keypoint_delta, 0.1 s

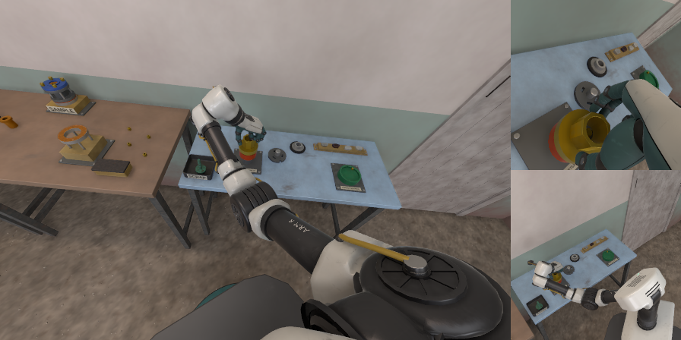R 16 528 538, 0 100 -1, 92 1 39, 54, tips 16 12 125, 24 81 126, 6 81 126, -10 41 60, -22 39 55. Base. Head -30 45. Camera 655, 6 80 60, 100 -8 0

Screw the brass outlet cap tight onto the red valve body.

R500501499521500480479500524t499500500i500500500r500501504l501500502 B500500500
